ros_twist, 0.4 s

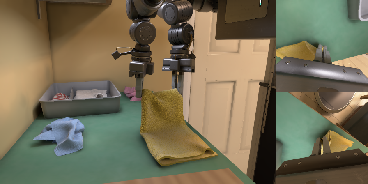R 353 -28 125, 7 12 -99, -73 68 3, 8. L 501 -5 128, 3 -13 -99, -41 -91 10, 4. Base. Camera 617 674 301, -16 -96 -24, -99 16 0

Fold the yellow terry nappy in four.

right_twist: {linear: {x: -0.007, y: 0.116, z: 0.026}, angular: {x: 0.09, y: 0.00, z: 0.03}}
right_gripper: {position: 0.008}
left_twist: {linear: {x: -0.008, y: 0.122, z: 0.028}, angular: {x: -0.09, y: 0.06, z: 0.26}}
left_gripper: {position: 0.001}
cmd_vel: {linear: {x: 0.000, y: 0.000}, angular: {z: 0.000}}
